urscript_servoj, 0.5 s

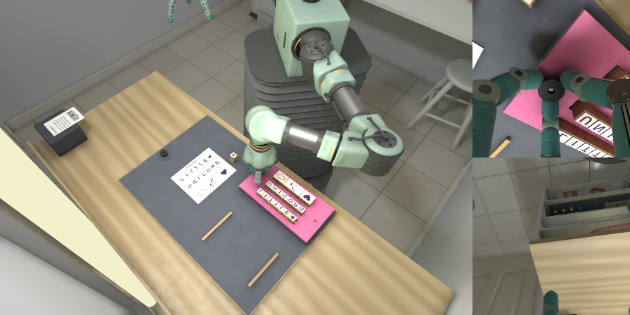R joints 110 36 -78 107 -118 137 115, 423 -158 236, 0 0 -100, 0 100 0, 142, tips 0 -82 147, 71 41 147, -71 41 147. L joints 74 101 -71 132 -121 110 -168, 258 462 50, 0 0 -100, -96 -28 0, 20, tips 0 18 146, 16 -8 146, -15 -10 146. Torso joints 259. Base. Camera 383 967 882, -6 -57 -82, -99 13 -1
servoj([1.9281, 0.6264, -1.3594, 1.8636, -2.0587, 2.3904, 1.9999]) # right
rq_move(0) # right
set_thumb([0.000, -0.082, 0.147]) # right
set_index([0.071, 0.041, 0.147]) # right
set_middle([-0.071, 0.041, 0.147]) # right
servoj([1.2861, 1.7621, -1.2385, 2.3040, -2.1169, 1.9186, -2.9279]) # left
rq_move(219) # left
set_thumb([0.000, 0.018, 0.146]) # left
set_index([0.016, -0.008, 0.146]) # left
set_middle([-0.015, -0.010, 0.146]) # left
set_torso([0.259])
set_base([0.000, 0.000, 0.0000])

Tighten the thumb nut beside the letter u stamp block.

servoj([1.3253, 1.7620, -1.2525, 2.3027, -2.1190, 1.9449, -2.1539]) # left
rq_move(208) # left
set_thumb([0.000, 0.022, 0.146]) # left
set_index([0.018, -0.009, 0.146]) # left
set_middle([-0.017, -0.011, 0.146]) # left
